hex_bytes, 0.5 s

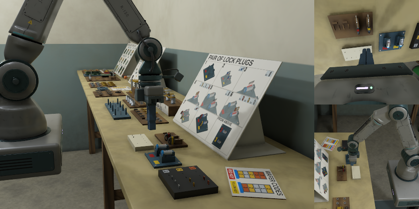R -15 263 898, 3 99 -10, 28 -10 -95, 1. Camera 331, 0 22 98, 100 0 0

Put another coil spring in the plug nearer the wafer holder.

8B1CAF8A668B7F77FFFFF
